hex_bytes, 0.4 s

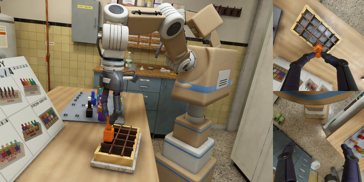R 190 83 1222, 0 100 0, -68 0 -73, 126, tips 0 -74 146, 0 74 147. L -57 235 494, 0 100 1, 58 0 -81, 11, tips 0 13 146, 0 -15 146. Base. Camera 1223, 3 27 96, 99 -10 0

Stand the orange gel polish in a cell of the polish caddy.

80080080080080080000080080080080080080080C80E875800800800FFF800800800800800800800800800
